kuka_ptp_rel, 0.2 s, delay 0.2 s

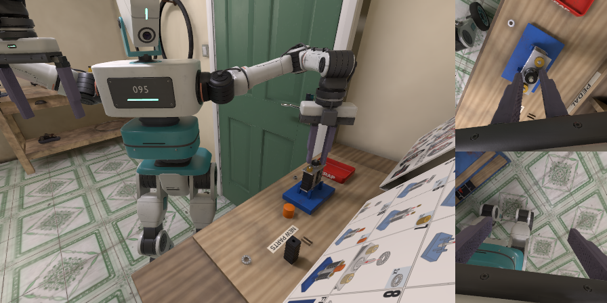R joints 132 44 -87 114 -48 105 -103, 304 -165 1158, 0 0 -100, 0 -100 0, 128. L joints 60 117 -55 115 106 -91 -7, 246 532 994, 0 -1 -100, 15 99 -1, 27. Torso joints 342. Camera 784 307 1309, -88 -6 -48, -5 100 -2

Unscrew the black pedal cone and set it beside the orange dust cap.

R: PTP_REL {A1 0.13, A2 -0.12, A3 0.07, A4 -0.29, A5 0.14, A6 0.20, A7 -0.05}
L: PTP_REL {A1 2.60, A2 -0.44, A3 -1.15, A4 0.35, A5 -0.80, A6 -1.25, A7 -23.34}
SET_torso({t1 -1.7})
